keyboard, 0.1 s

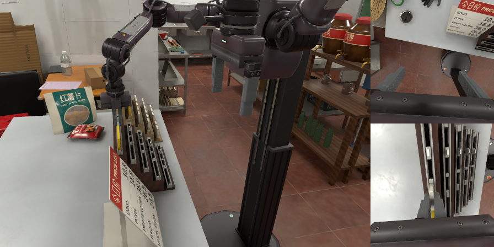R -249 500 966, 0 100 0, 97 0 24, 8. L 95 197 503, 0 100 0, -34 0 94, 110. Base. Camera 743, 2 46 89, 100 -3 0

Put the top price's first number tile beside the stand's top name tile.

R> z14
